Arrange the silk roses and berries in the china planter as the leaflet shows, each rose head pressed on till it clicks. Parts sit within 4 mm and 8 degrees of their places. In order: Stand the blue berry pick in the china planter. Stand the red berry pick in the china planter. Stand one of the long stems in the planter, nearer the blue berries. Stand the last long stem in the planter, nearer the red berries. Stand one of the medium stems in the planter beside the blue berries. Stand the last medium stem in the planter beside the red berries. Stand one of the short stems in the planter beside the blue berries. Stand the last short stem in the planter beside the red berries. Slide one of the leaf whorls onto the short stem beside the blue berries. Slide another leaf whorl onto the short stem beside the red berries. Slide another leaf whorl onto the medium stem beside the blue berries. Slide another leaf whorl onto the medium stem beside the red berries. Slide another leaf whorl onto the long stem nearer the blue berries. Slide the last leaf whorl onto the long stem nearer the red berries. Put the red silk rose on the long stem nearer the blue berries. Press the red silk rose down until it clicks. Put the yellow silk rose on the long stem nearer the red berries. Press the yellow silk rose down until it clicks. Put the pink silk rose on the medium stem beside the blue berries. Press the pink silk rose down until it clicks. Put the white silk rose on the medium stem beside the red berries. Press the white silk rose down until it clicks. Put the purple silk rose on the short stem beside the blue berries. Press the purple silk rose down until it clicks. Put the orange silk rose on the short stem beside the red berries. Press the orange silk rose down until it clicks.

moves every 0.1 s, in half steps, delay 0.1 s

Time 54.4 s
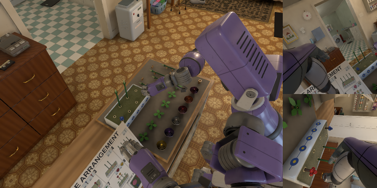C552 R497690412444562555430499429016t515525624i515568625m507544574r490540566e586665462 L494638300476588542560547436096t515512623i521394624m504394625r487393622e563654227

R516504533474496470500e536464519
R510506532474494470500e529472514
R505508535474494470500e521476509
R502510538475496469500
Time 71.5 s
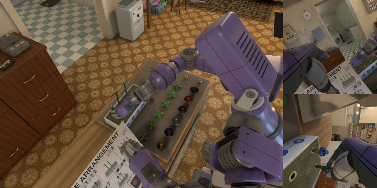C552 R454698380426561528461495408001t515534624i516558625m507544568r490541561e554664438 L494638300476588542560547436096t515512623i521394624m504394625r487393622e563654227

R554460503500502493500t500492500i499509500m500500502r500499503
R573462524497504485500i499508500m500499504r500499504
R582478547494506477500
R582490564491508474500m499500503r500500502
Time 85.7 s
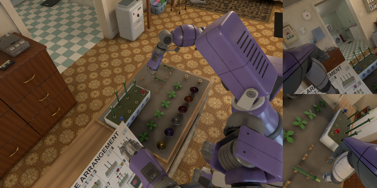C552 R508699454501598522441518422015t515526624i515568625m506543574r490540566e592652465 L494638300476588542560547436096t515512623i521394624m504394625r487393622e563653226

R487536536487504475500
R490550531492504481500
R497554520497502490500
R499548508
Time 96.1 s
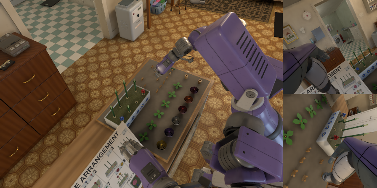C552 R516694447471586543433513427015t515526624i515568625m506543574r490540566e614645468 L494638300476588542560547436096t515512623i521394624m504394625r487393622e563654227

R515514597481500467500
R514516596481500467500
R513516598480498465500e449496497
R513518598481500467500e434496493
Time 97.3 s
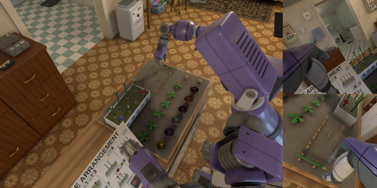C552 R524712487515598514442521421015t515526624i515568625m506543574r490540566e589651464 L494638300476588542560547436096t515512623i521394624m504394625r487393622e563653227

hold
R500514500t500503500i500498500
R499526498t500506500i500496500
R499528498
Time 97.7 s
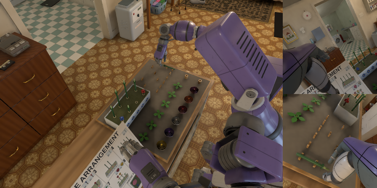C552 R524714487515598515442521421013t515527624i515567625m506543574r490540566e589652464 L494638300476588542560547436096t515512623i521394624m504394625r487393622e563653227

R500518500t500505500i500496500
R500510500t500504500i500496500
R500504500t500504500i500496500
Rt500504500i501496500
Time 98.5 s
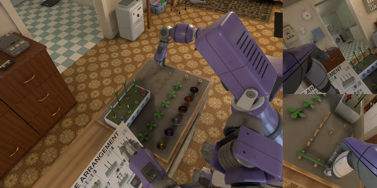C552 R524718487515598515442521421000t515539625i516558625m506544574r490540566e588654464 L494638300476588542560547436096t515512623i521394624m504394625r487393622e563653227

Ri500495500
Rt500504499i500497499
R500496500t501505498i501496498m500500497r500500498
R500480500t500508498i501494498r500500497
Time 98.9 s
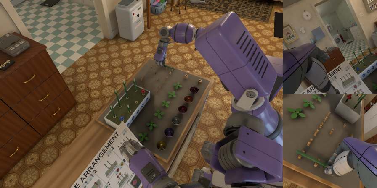C552 R524718487515598515442521421000t515540625i516556626m506544574r490540566e588654464 L494638300476588542560547436096t515512623i521394624m504394625r487393622e563653227

R500462497t500507498m500500497
R501442487501500504500m500500497r500500497
R499428474504498512500r500501498e545462515
R496430453508494521500m500500498r500501498
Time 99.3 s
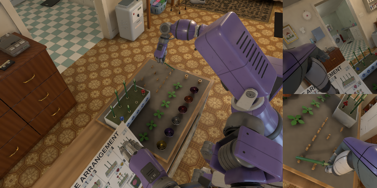C552 R524708486513598516442520421000t515543624i516555625m506544570r490540562e591651465 L494638300476588542560547436096t515512623i521394624m504394625r487393622e563653227

R496440436509492530500
R498444428510492535500m500500499
R497444423509492537500
R496444422511490539500
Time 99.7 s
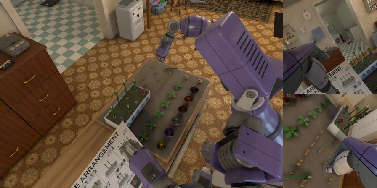C552 R522694470487596525442513419000t515544624i516554625m507544568r490541561e611645468 L494638300476588542560547436096t515512623i521394624m504394625r487393622e563654227

R494444423509490537500
R494446423511490536500
R494446423511490536500e545496495
R491450421511490536500e535496497
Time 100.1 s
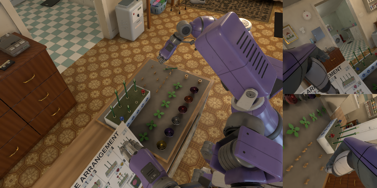C552 R520681454460586531446505416000t514543624i516555625m507544568r490541561e622645468 L494638300476588542560547436096t515512623i521394624m504394625r487393622e563654227

R483458421511490536500e518496497
R473470421511490536500t501503499i501497499
R466478424509490537500
R462488429511490536500
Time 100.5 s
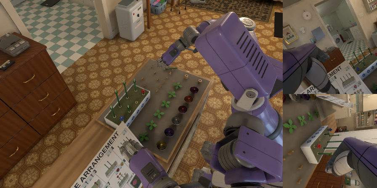C552 R515674440439572534450499413000t515543624i517555626m507544568r490541561e624644467 L494638300476588542560547436096t515512623i521394624m504394625r487393622e563653227

R460494433511490536500
R453502430511490536500
R447504429511490536500
R445506426512490538500
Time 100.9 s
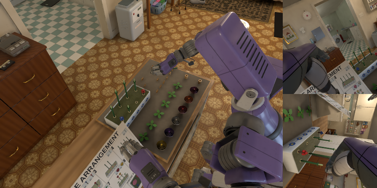C552 R503672423419548534458494409000t515543624i517555626m507544568r490541561e614648468 L494638300476588542560547436096t515512623i521394624m504394625r487393622e563653227

R442508426512490538500
R442508428512490538500
R441510434512492538500e428582478
R446524448512494534500
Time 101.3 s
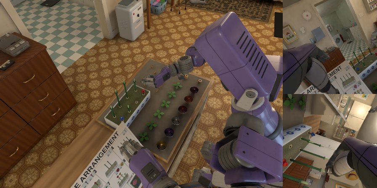C552 R492673409408525531466492406000t515543624i517555626m507544568r490541561e602659467 L494638300476588542560547436096t515512623i521394624m504394625r487393622e563653227

R452542463509494526500
R464552484506498515500
R477552499
R491530504
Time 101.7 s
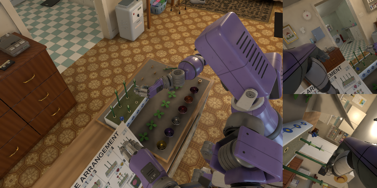C552 R483681403405509529470492405000t515543624i517555626m507544568r490541561e592676461 L494638300476588542560547436096t515512623i521394624m504394625r487393622e563654227

Ri500497499
R498502501
Rt500503499
hold
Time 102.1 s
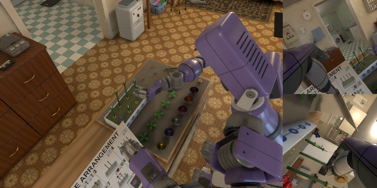C552 R482684403405509529470492405000t515543624i516555626m507544568r490541561e592680459 L494638300476588542560547436096t515512623i521394624m504394625r487393622e563654227

hold
R525488504498500497500t501500499i501499499
R551480513496502491500t501493500i500505500m500500502r500500502
R560484529493504480500t501484500i499512500m500500505r500499504
R555492547491508470500t500483500i498514500m500500505r500499505
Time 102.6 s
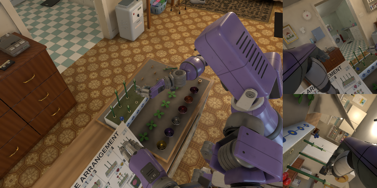C552 R489681405406514530469492405000t515540624i517557625m507544569r490541562e599673463 L494638300476588542560547436096t515512623i521394624m504394625r487393622e563654227

R553496558489510464500i498510500m500499503
R554500562488510462500m500500502
R555502564488508462500
R555500567487508460500
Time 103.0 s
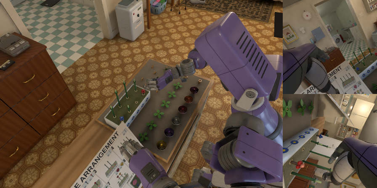C552 R501682418415540534460493408015t515525624i515569625m507543574r490540566e612656468 L494638300476588542560547436096t515512623i521394624m504394625r487393622e563654227

R550502567488510462500
R548504574488510462500
R541508579488510462500t500501501
R535510581487510460500
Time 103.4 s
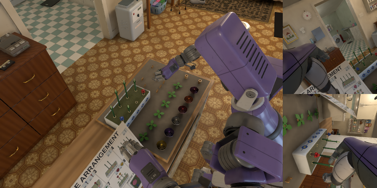C552 R512683432431564535453497412016t515525624i515569625m507543574r490540566e624648468 L494638300476588542560547436096t515512623i521394624m504394625r487393622e563654227

R526512578487510460500
R519514572488510462500e491486501 Le501500502
R514516571488510462500e478486501
R510516574488510462500e470488502
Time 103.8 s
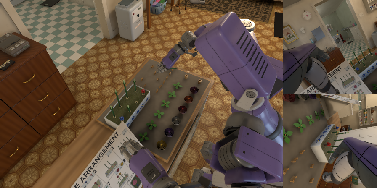C552 R518686447451581532448502415015t515526625i515569625m507543574r490540566e624646468 L494638300476588542560547436096t515512623i521394624m504394625r487393622e563654227

R507518579488508462500e460490502
R505520583488510462500
R506522584488510462500
R504522585488510462500
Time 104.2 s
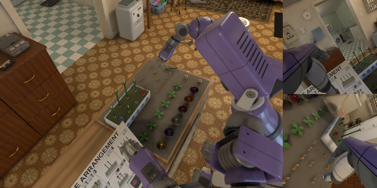C552 R521691465480595525443510418015t515526625i515569625m507543574r490540566e613644468 L494638300476588542560547436096t515512623i521394624m504394625r487393622e563654227

R504524585489510464500
R503528581492510464500
R503542567492508469500
R501554550494506475500e423514481
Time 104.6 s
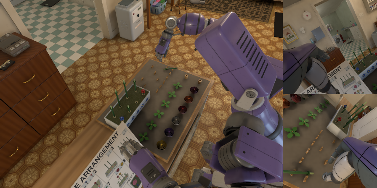C552 R523696480504598518442517420015t515526625i515569625m507543574r490540566e600644467 L494638300476588542560547436096t515512623i521394624m504394625r487393622e563654227

R500560532
R500554514
R501534504502502499500
hold
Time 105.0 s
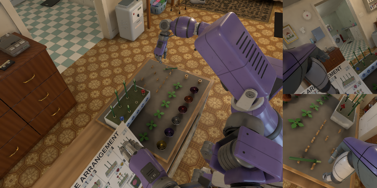C552 R524707487515598514442520421015t515526625i515569625m507543574r490540566e589648464 L494638300476588542560547436096t515512623i521394624m504394625r487393622e563654227

R500502500
hold
R502500499500498500500t500504500i500499501
R510502490494488495500i500497501
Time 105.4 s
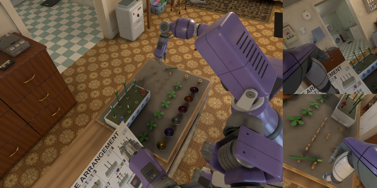C552 R524709487516598514442521421015t515526625i515569626m507543574r490540566e589649464 L494638300476588542560547436096t515512623i521394624m504394625r487393622e563654227

R521504481486476488500t500501499i500498500
R527506476481470484500t500506499i501494499m500500499r500500499
R529506475480470482500t500501500i500498500m499500500r499500500
R528510473482470481500i500499500r499500500
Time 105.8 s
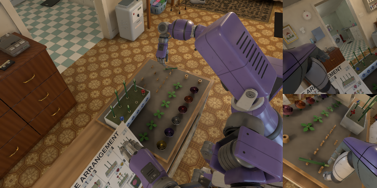C552 R529710483522597508458517411009t515531624i515565626m507544574r490540566e585650463 L494638300476588542560547436096t515512623i521394624m504394625r487393622e563654227

R524512475483470483500m500500501r500500501
R519522482487478489500t500499500
R510532490493490493500
R507532495498496497500
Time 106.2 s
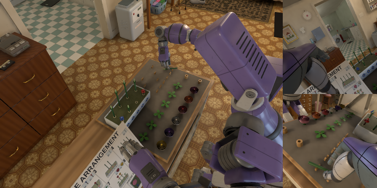C552 R534714478531595502476510403009t515530624i515565626m507543574r490540567e577656459 L494638300476588542560547436096t515512623i521394624m504394625r487393622e563654227

R500522497
R500514500
R500510500
R500506500
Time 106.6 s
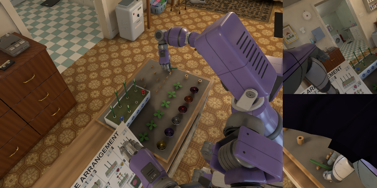C552 R534718478531595502477510403009t515530624i515565626m507543574r490540567e577657458 L494638300476588542560547436096t515512623i521394624m504394625r487393622e563654227

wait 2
Rt500503500i500497500
Rt500505500i500495500
R500500503
Rt500505500i501495500
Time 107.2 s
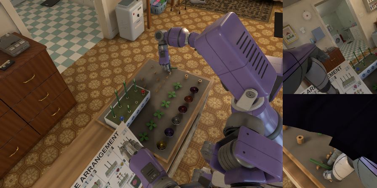C552 R534718478531595502477510403005t515533624i515562626m507543575r490540567e577658458 L494638300476588542560547436096t515512623i521394624m504394625r487393622e563654227

Rt500504500i501495500
Rt500504500i501495500
Rt500504500i501495500
Rt500501500i500497500
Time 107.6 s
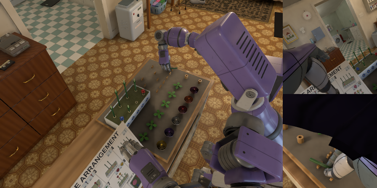C552 R534718478531595502477510403000t515537625i516558626m507543575r490540567e576658458 L494638300476588542560547436096t515512623i521394624m504394625r487393622e563654227

Rt500503498i500496498m500500498r500500498
Ri500496498m500500497r500500497
Rt501506498i501494498
Rm500500497r500500497
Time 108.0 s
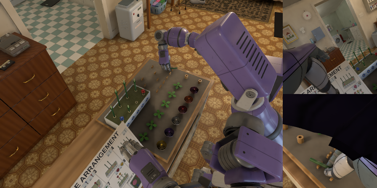C552 R534718478531595502477510403000t515537624i516556626m507544572r490540564e576658458 L494638300476588542560547436096t515512623i521394624m504394625r487393622e563654227

Rr500501498
hold
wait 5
R500496500
R500490500
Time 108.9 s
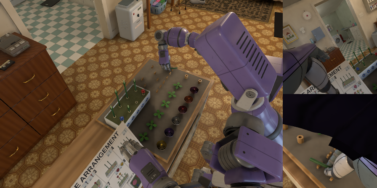C552 R534718478531595502477510403000t515538624i516556626m507544570r490541562e576658458 L494638300476588542560547436096t515512623i521394624m504394625r487393622e563654227

R500480500
R500472500
R500466500e503478505
R500466500e502476503
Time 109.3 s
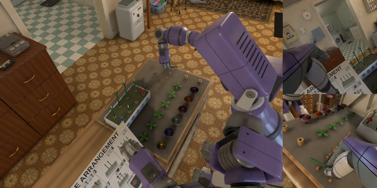C552 R534714478531595502477510403000t515538624i516556626m507544570r490541562e578656459 L494638300476588542560547436096t515512623i521394624m504394625r487393622e563654227

R500470500
R502478499
R500488500
R500496500499500498500
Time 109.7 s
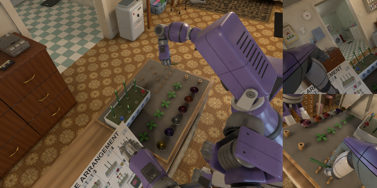C552 R534708478531595502477510403000t515538624i516556626m507544570r490541562e579652460 L494638300476588542560547436096t515512623i521394624m504394625r487393622e563654227

hold
hold
R495490486503500510500
R488478469505500521500
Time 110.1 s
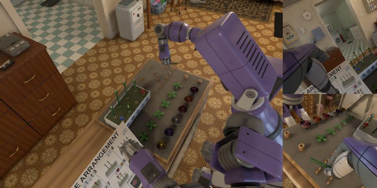C552 R534708478531595502477510403000t515538624i516556626m507544570r490541562e581651461 L494638300476588542560547436096t515512623i521394624m504394625r487393622e563654227

R485466454506502530500
R482460444507502534500
R479456439508502539500e585474520
R479456439506502540500
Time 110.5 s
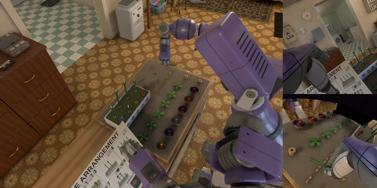C552 R530701468510599508474510404000t515538624i516556626m507544570r490541562e598646466 L494638300476588542560547436096t515512623i521394624m504394625r487393622e563654227

R480456438506502540500
R480458438506502540500
R480460441508502539500
R479460439509502540500
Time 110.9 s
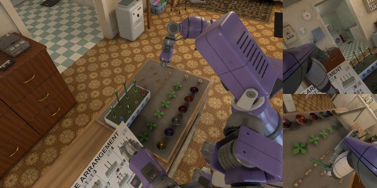C552 R524692455482597514470508405000t515538624i516556626m507544570r490541562e610644468 L494638300476588542560547436096t515512623i521394624m504394625r487393622e563654227

R472462436507500541500
R468470434506500540500
R465478434508502539500e516500498
R466484438508502539500e512500499
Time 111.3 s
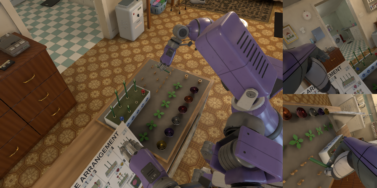C552 R518685444458589519468505406000t515538624i516556626m507544570r490541562e615645468 L494638300476588542560547436096t515512623i521394624m504394625r487393622e563654227

R466490441509500540500e504500499
R463496445509500540500
R461500445508502539500
R460504443508502539500
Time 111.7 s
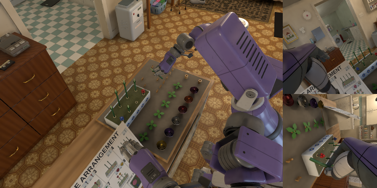C552 R510682432435572526465502406000t515538624i516556626m507544570r490541562e616645468 L494638300476588542560547436096t515512623i521394624m504394625r487393622e563654227

R458506437509500540500e467538502
R456508438508498539500e453566496
R453510438508500539500e448582493
R450508440509502540500
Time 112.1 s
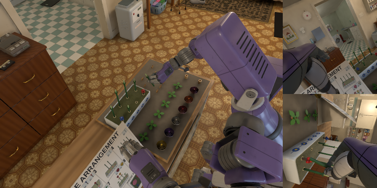C552 R499682417417547530465498406000t515538624i516556626m507544570r490541562e605657467 L494638300476588542560547436096t515512623i521394624m504394625r487393622e563654227

R452506443509502540500
R452512446509502540500
R454528456507502534500
R458544468505502528500
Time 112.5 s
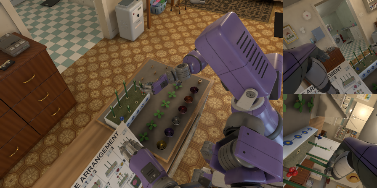C552 R489682407408523532465494406000t515538624i516556626m507544570r490541562e597672463 L494638300476588542560547436096t515512623i521394624m504394625r487393622e563654227

R466552487504502517500
R478552501
R491532504
hold
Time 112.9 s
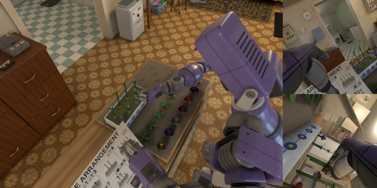C552 R482691403406510534465492406000t515538624i516556626m507544570r490541562e594688455 L494638300476588542560547436096t515512623i521394624m504394625r487393622e563654227

hold
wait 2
R500504500501500502500
R498508501
R498514501
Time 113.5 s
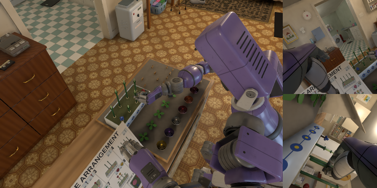C552 R482693403406510534465492406000t515538624i516556626m507544570r490541562e594690455 L494638300476588542560547436096t515512623i521394624m504394625r487393622e563654227

R500514500
R500510500
hold
hold
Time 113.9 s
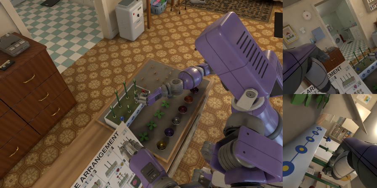C552 R482696403406510534466493406000t515538624i516556626m507544570r490541562e595692454 L494638300476588542560547436096t515512623i521394624m504394625r487393622e563654227

hold
R501506502499500498500
R501512502497500492500
R500516500495500486500
R499516498494500485500
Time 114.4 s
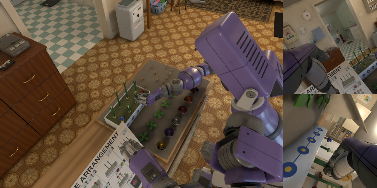C552 R482697404407512534465492407000t515538624i516556626m507544570r490541562e595691454 L494638300476588542560547436096t515512623i521394624m504394625r487393622e563654227

R498518501494500482500
R498518501493500480500
R500518500494500482500
R500518500494500485500
